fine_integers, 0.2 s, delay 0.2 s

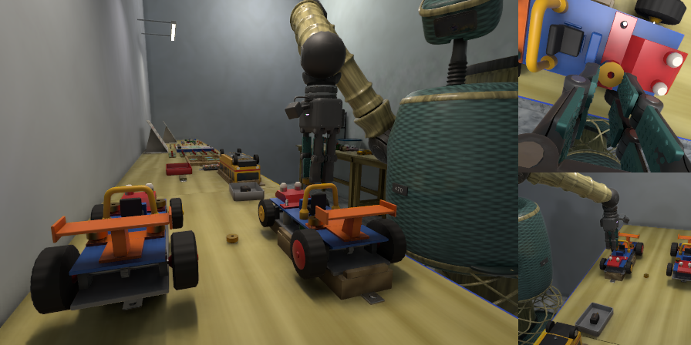R 519 142 143, 1 0 -100, 11 -99 0, 22. Camera 758 681 246, -21 -96 -18, -98 21 0
51917,14243,14256,31355,1743,215,2208

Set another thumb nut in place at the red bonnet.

50787,13931,12490,31336,1740,79,1103
